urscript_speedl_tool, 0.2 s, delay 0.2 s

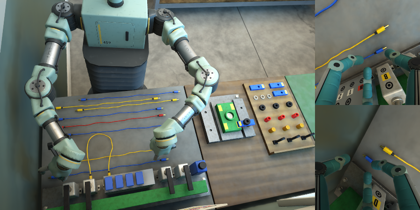R -297 1051 160, -44 90 -7, 88 44 16, 38, tips 0 -47 146, 15 9 147, -15 9 147. L 144 1034 260, 3 100 1, 98 -4 18, 38, tips 0 47 147, 15 -9 147, -15 -9 146. Base. Camera 1134, 12 90 43, 99 -13 0

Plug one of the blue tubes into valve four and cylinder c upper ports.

speedl(in_tool([-0.016, 0.005, 0.016, -0.64, -0.01, 0.01]), a=5) # right
rq_move(185) # right
set_thumb([0.000, 0.000, 0.000]) # right
set_index([0.000, 0.000, 0.000]) # right
set_middle([0.000, 0.000, 0.000]) # right
speedl(in_tool([-0.038, 0.002, 0.045, 0.00, 0.00, 0.00]), a=5) # left
rq_move(186) # left
set_thumb([0.000, 0.000, 0.000]) # left
set_index([0.000, 0.000, 0.000]) # left
set_middle([0.000, 0.000, 0.000]) # left
set_base([0.000, 0.000, 0.00])
